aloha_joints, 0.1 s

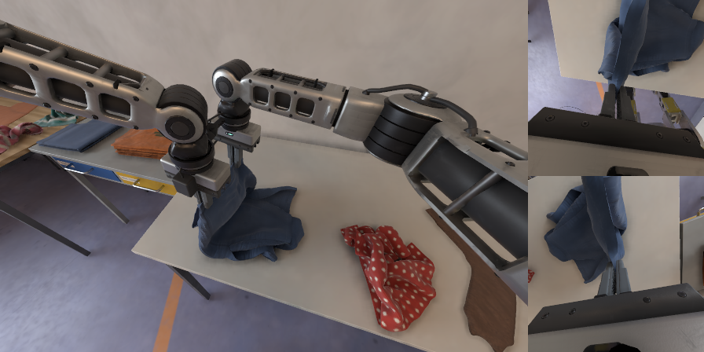R joints 86 -1 -83 66 84 -88 -91, 489 78 1028, 4 10 -99, 38 92 11, 4. L joints 120 31 -123 121 102 -69 58, 360 130 1028, 4 10 -99, -38 -92 -11, 5. Torso joints 480. Base. Head 0 46. Camera 121 0 1354, 70 0 -72, 0 -100 0
[2.102, 0.544, -2.151, 2.115, 1.780, -1.204, 1.012, 0.05, 1.500, -0.012, -1.453, 1.155, 1.458, -1.540, -1.595, 0.03, 0.480, 0.000, 0.000, 0.000, 0.001, 0.801]

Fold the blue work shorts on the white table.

[2.078, 0.555, -2.169, 2.132, 1.739, -1.178, 1.023, 0.02, 1.478, -0.025, -1.467, 1.147, 1.443, -1.529, -1.586, 0.00, 0.480, 0.000, 0.000, 0.000, 0.001, 0.801]
